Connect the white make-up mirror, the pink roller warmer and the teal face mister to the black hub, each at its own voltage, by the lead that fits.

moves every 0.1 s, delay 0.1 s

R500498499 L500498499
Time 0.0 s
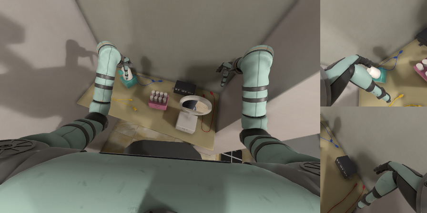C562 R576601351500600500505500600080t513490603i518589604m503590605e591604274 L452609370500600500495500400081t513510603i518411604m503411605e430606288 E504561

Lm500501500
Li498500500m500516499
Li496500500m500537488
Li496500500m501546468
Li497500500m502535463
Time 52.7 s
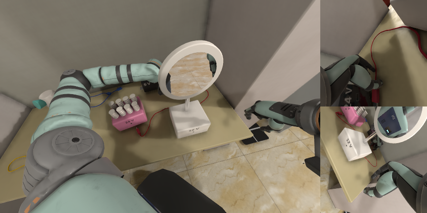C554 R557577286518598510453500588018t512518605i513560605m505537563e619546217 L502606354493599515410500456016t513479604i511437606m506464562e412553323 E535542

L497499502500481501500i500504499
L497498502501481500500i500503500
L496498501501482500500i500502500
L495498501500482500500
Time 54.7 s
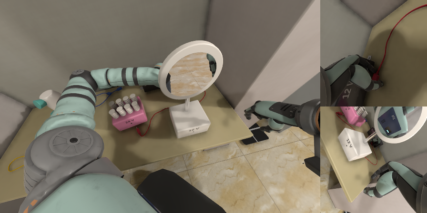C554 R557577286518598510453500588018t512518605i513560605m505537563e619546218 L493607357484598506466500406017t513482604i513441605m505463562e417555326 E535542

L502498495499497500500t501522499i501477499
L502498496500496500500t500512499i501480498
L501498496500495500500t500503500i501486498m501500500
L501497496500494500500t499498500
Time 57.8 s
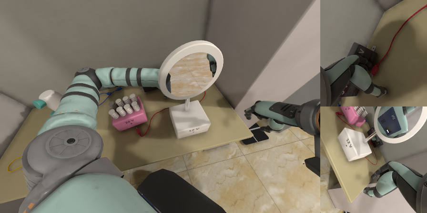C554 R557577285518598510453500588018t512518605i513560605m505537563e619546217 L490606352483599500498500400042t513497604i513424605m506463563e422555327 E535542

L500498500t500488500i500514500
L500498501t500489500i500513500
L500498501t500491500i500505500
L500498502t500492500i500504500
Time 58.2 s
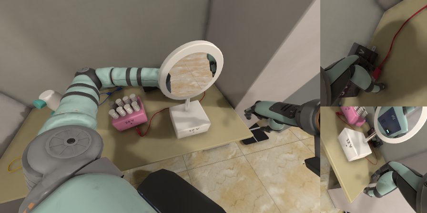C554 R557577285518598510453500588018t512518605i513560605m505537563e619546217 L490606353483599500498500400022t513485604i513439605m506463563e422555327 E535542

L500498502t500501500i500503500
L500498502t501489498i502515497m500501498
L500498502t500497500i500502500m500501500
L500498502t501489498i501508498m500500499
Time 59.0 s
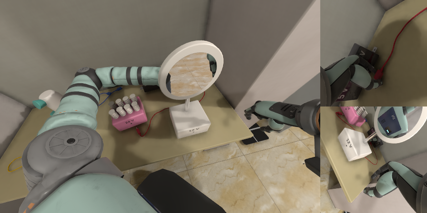C554 R557577285518598510453500588018t512518605i513560605m505537563e619546217 L490606354483599500498500400013t513479605i513443605m506464563e422555327 E535542

L499499499501499501500t500496500i500503500
L499500499501492501500t500493500i500505500
L500501498500486500500i500505500
L501502498500489500500t500494500i500505500
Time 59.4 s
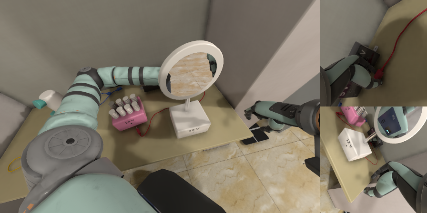C554 R557577286518598510453500588018t512518605i513560605m505537563e619546217 L490607354482598499509500400008t511475605i513445605m506464563e425555329 E535542

L500502499500494500500i500505500
Lt503495499i501504499m500500499
L499502499t503490497i502510497m500500498
Lt504485494i503515494m500500497
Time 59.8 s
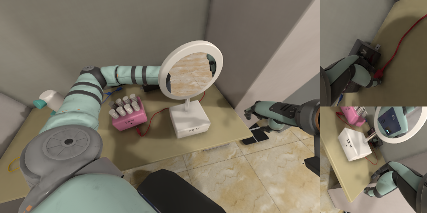C554 R557577286518598510453500588018t512518605i513560605m505537563e619546217 L490606355483598498515501401007t511474605i513446606m506464562e426555329 E535542

Lt503485495
Lt502484495i502515495m500500497
hold
Lm500500497
hold
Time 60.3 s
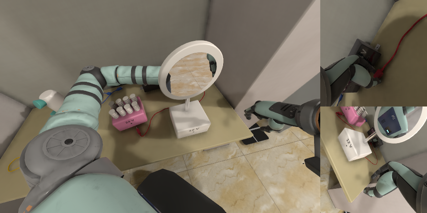C554 R557577286518598510453500588018t512518605i513560605m505537563e619546217 L490607355483598498515501401005t511472604i513447605m506463558e426555329 E535542

hold
L499498498500503500500t504477490i504523490m500500497
L499495497500506501500t506468484i507531484
L499491497500511500500t505471486i505529486
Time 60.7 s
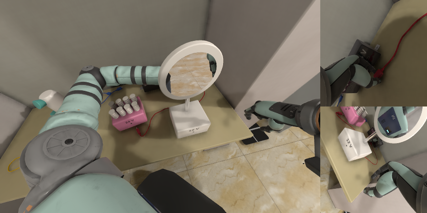C554 R557577285518598510453500588018t512518605i513560605m505537563e619546217 L490606354482598499510501401004t511471604i514447605m506463555e425555329 E535542

L498488496500515500500t505479491i503522490m500499498
L498487494500517500500t504485495i502516495
L498487495500518500500t504486495i503515495
L498490495500518500500
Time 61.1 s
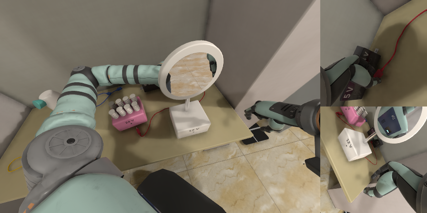C554 R557576285518598510453500588018t512518605i513560605m505537563e619546217 L489601353482598504485501401005t512472604i513447605m506462553e418552326 E535542

L498493495499518500500t502486495i503515495
L497494494499518500500t501487496
L497495494500518500500t501486496
L497496494500518499500
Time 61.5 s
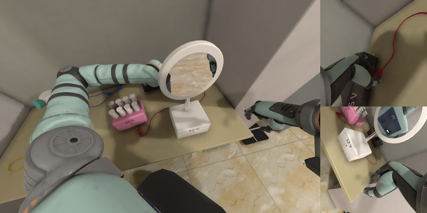C554 R557577285518598510453500588018t512518605i513560605m505537563e619546217 L488599351484598508458500409005t512472604i514447605m506462553e410549322 E535542

L497496494500518500500
L497495495500518500500
L498495495500519500500
L498496494500519500500t503486495i501513495
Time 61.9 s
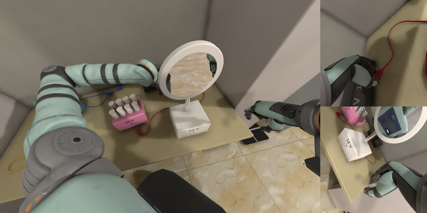C554 R557577285518598510453500588018t512518605i513560605m505537563e619546217 L487598349487598512434500425005t511472605i514447605m506462553e404544318 E535542

L498497494500518500500t503487496
L498498494500518500500i501513496
L498499495500518500500t502486495i501514495
L499499495499518499500t503485495i502515495
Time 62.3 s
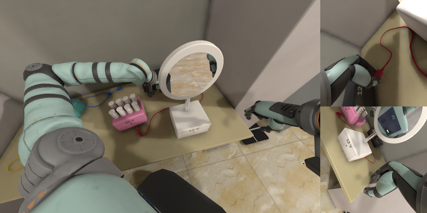C554 R557577285518598510453500588018t512518605i513560605m505537563e619546217 L487597347490598515418500443005t512472605i513447605m506462553e400540315 E535542

L499499494499518499500t502485495
L499499494500518500500
L499499495500516500500
L499499496500512500500
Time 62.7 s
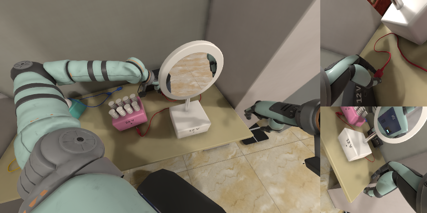C554 R557577286518598510453500588018t512518605i513560605m505537563e619546217 L486598345495598517405501470005t512472605i514447605m506462553e397536312 E535542

L500499498500508500500
L500498498500504500500
L500498498
hold
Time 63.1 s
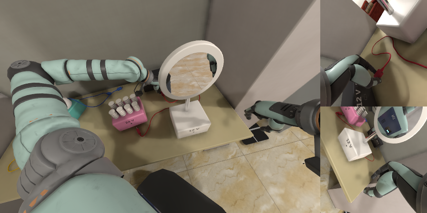C554 R557577285518598510453500588018t512518605i513560605m505537563e619546217 L486598344497598517403501478005t512472605i514447605m506462553e397535312 E535542

hold
L498499502
L496499505501501500500
L494499509501502500500
L491499514
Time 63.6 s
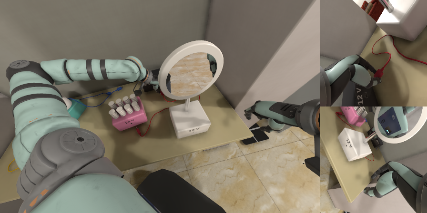C554 R557577286518598510453500588018t512518605i513560605m505537563e619546217 L485598347497598518402501479005t512472605i514447605m506462553e397535311 E535542

L490499515501502501500
L491499514
L494498511500501500500
L497498507
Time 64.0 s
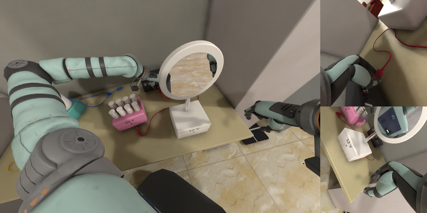C554 R557577285518598510453500588018t512518605i513560605m505537563e619546217 L481598354497598518402500481005t512472605i514447605m506462553e397534311 E535542

L499498504
L500498502
hold
hold
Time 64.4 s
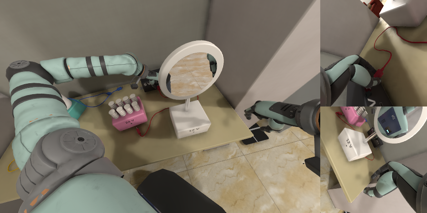C554 R557577285518598510453500588018t512518605i513560605m505537563e619546217 L481598355497598518402500481005t512472605i514447605m506462553e397535311 E535542

hold
L499498500
L499498502
L499498502
L499498502
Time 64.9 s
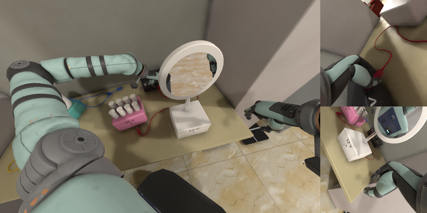C554 R557577285518598510453500588018t512518605i513560605m505537563e619546217 L480598356497598518402500481005t512472605i514447605m506462553e397535311 E535542

L499498502
L499498502
L499498503
L499498504t501483494i502518494
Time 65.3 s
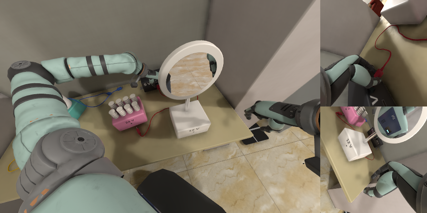C554 R557577286518598510453500588018t512518605i513560605m505537563e619546217 L480598358497598518402500481005t513472605i514447605m506462553e397536312 E535542

L498499505t501480492i503521492
L498499505t501477491i504524490
Lt500475489i502526488
Lt500473487i502528486
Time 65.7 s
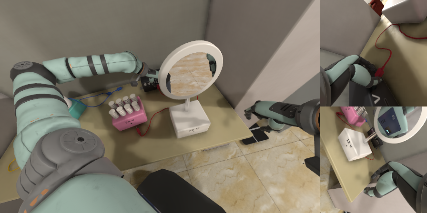C554 R557577286518598510453500588018t512518605i513560605m505537563e619546218 L480598359497598518402501482004t515471604i514447605m506462553e397536313 E535542

L498500502501500501500
Lt500474488
Lt499475488
Li505527487
Lt498476489i504525488
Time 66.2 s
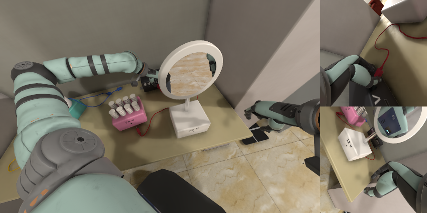C554 R557577286518598510453500588018t512518605i513560605m505537563e619546218 L480598359497598519402500482004t515471604i513447605m506462553e397537313 E535542

L497499503500502500500t498477490
L497499504500504500500
L497499504501504500500t498476489i503527487
L497500504501504500500t498474488i503528486
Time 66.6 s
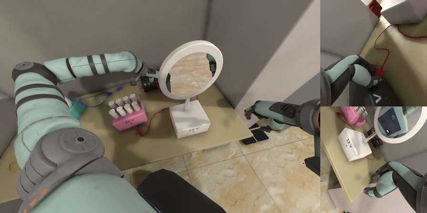C554 R557577286518598510453500588018t512518605i513560605m505537563e619546218 L480598360498598519401500486004t516471604i515447605m506462553e397537313 E535542

L497500505501503500500t498473487i504529485
L497500506500502500500i504529485
Lt497473488i504529486
hold
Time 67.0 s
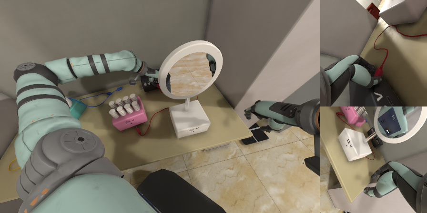C554 R557577286518598510453500588018t512518605i513560605m505537563e619547218 L480598360499598518401501490004t515471604i514447605m506462552e398538313 E535542

hold
Lt497474488i504527487
L497499503t496476489i503526488
L498499501500499501500t496477490i503525489
L498499500500498501500
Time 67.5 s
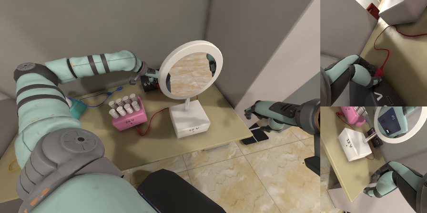C554 R557577286518598510453500588018t512518605i513560605m505537563e619547218 L480598360499598519401501490004t515471604i514447605m506462553e397538313 E535542

L499499498500497500500i503525489
L499499497t497478491i502524489
hold
hold
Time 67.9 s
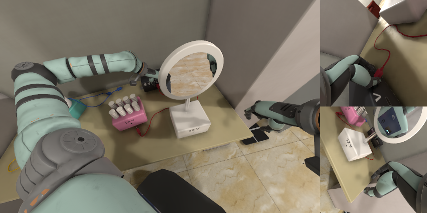C554 R557577286518598510453500588018t512518605i513560605m505537563e619546217 L480598359498598519401500487005t511472604i514447606m506462553e397537312 E535542

hold
Lt499484494i501518493
Lt500494498i500506498
Lt500501500i500499500
L500498499t500501500i501499500
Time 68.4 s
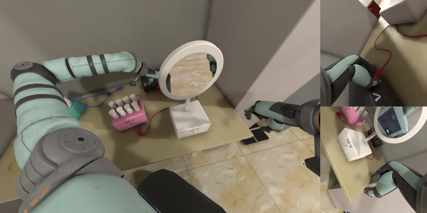C554 R557577285518598510453500588018t512518605i513560605m505537563e619546217 L480598359498598519401500487007t512473605i515445606m506462553e397537312 E535542

Lt500502500i501499500
L500498499501500500500t500502500i501498500
L500496498t500507500i500495500m500500501
L501493497t500508500i498493500m500500502
L505488497500499500500t501506500i498496500m500500505
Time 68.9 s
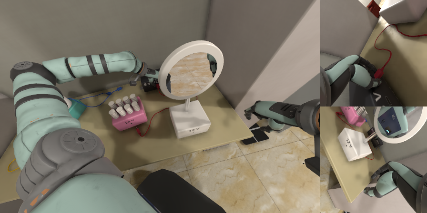C554 R557577285518598510453500588018t512518605i513560605m505537563e619546217 L480597359498598519401500487014t512478605i515441606m506462553e397536312 E535542

L510485497499498500500i498499500m500500505
L518488497499496500500m499500505e510506510
L524493498499494500500m499500504
L521495498500495500500m500501504
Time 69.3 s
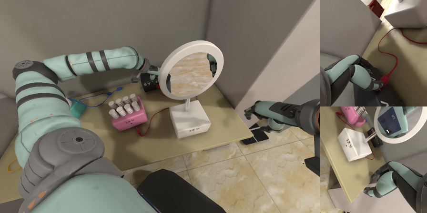C554 R557577286518598510453500588018t512518605i513560605m505537563e619546217 L486593358497598518402500482019t513482605i513439606m505463559e401538316 E535542

L514496498500497500500m500500502
L507497498m500500501
Lm500500501
hold
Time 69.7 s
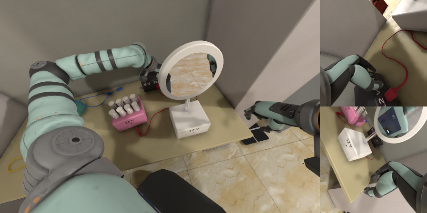C554 R557577285518598510453500588018t512518605i513560605m505537563e619546217 L491592358496598517402500478019t513482605i513439606m505463562e403540318 E535542

hold
L496499497500498500500t500498500i500503500
L492500495500496500500
L487500492500494500500
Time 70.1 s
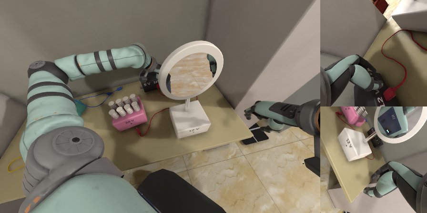C554 R557577285518598510453500588018t512518605i513560605m505537563e619546217 L489592357495598517403500475016t513481605i513441606m505463562e402539316 E535542

L483501490500492500500
L482505490500492500500
L485508491500493500500
L491509495
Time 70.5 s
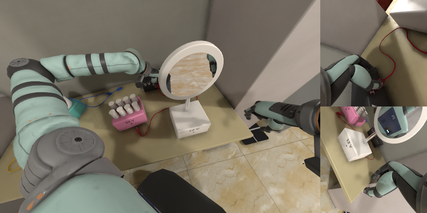C554 R557577286518598510453500588018t512518605i513560605m505537563e619546217 L483595354494598517406500465015t513480605i513441606m505463562e398534312 E535542

L497508498500499500500
L500506499
L501503499
L500500499500500500500
